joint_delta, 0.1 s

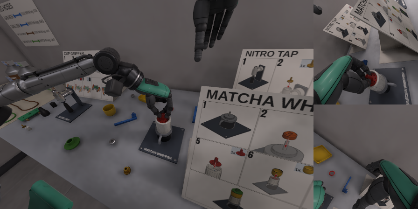R joints 121 11 -65 87 -112 109 -112, 513 44 1131, 0 0 -100, 100 0 0, 96, tips 15 -12 123, 21 106 124, 4 106 125, -13 107 122, -28 104 102. L joints 112 74 -85 130 104 -59 -3, 428 133 949, 0 -6 -100, -51 86 -5, 0, tips 15 -39 124, 25 -61 126, 5 -47 123, -10 -43 56, -22 -42 51. Torso joints 157. Base. Head 22 27. Camera 191 34 1206, 69 33 -64, 36 -93 -9

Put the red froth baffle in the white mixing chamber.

L498501499503497503501503t500502500i500498500m500498500r500500500l501501501 B500500500
